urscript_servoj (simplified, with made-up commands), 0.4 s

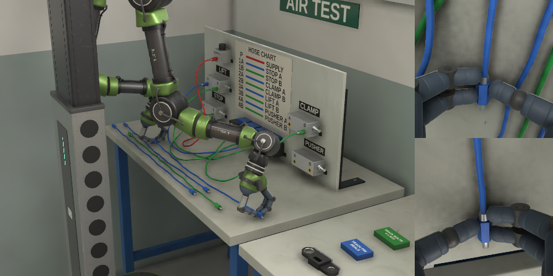R joints 53 2 82 -28 -100 -53, 278 -547 857, 14 -7 -99, 99 3 14, 7, tips 0 -13 129, 12 11 130, -12 12 130. L joints -7 -24 105 0 -113 9, 254 210 855, 14 8 -99, -99 0 -14, 8, tips 0 13 128, 12 -11 130, -12 -13 130. Torso joints 791. Base. Camera -681 -2018 1776, 44 83 -35, 88 -47 -1
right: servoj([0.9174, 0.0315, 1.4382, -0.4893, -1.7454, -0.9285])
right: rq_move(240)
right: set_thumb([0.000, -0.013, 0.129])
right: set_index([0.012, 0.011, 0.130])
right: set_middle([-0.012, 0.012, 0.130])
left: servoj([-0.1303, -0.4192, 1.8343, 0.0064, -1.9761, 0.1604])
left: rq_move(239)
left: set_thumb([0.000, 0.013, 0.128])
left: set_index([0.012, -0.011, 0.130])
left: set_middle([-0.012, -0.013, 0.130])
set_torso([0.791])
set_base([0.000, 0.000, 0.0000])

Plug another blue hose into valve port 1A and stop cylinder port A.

right: servoj([0.9159, 0.0238, 1.4729, -0.4915, -1.7699, -0.9400])
right: rq_move(255)
right: set_thumb([0.000, -0.010, 0.128])
right: set_index([0.012, 0.008, 0.129])
right: set_middle([-0.012, 0.009, 0.129])
left: servoj([-0.1231, -0.4276, 1.8668, 0.0041, -1.9830, 0.1525])
left: rq_move(255)
left: set_thumb([0.000, 0.012, 0.127])
left: set_index([0.012, -0.009, 0.129])
left: set_middle([-0.012, -0.010, 0.129])
